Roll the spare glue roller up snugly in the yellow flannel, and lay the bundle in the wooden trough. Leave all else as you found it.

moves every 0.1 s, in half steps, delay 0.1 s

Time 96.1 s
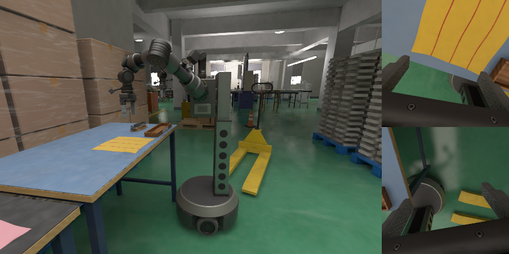C513 R431527700500600500506500600110e489446724 L413541497500600500506500600110e465462466

hold
B500500502
B500500507
B500500514
B500500522
L502500496 B500500529
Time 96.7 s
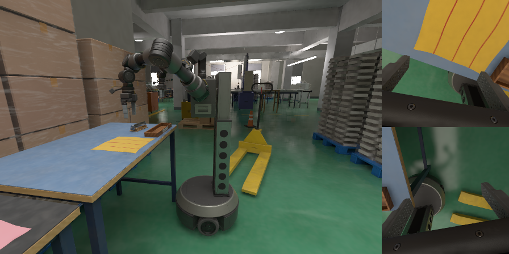C513 R429527697500600500504500600110e486446723 L415541494500600500503500600110e467462465

R499500497 B500500536
B500500542
B500500548
B500500554
R499498497 L501500498 B500500560
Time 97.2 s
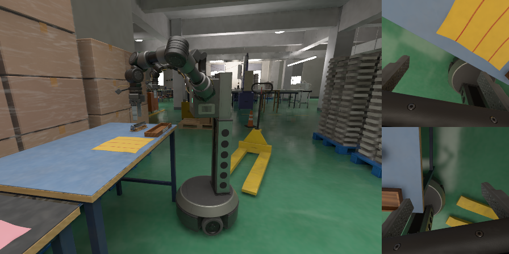C513 R413527677500600500486500599110e464446712 L435541475500600500486500599110e492462455

B500500565
B500500570
B500500573
L502500501 B500500577
B500500580
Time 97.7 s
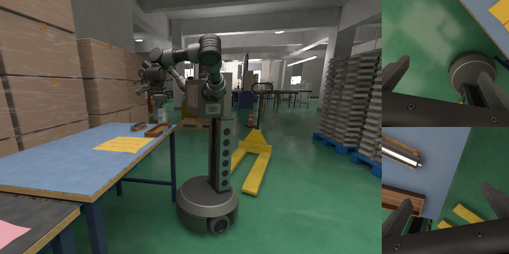C513 R397527646500600500464500593110e442445695 L466541454500600500464500593110e522462449

B500500582
B500500585
B500500586
B500500586
B500500585
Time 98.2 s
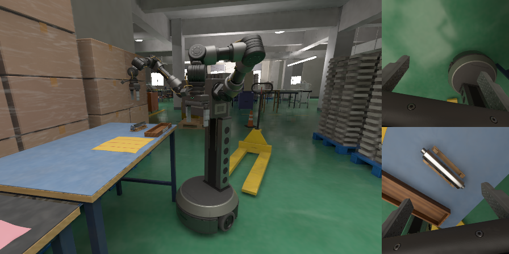C513 R389527601500600500437500578110e416445661 L513541439500600500437500578110e568462451

R500500500 B500500585
L502498501 B500500585
B500500583
B500500580
B500500576
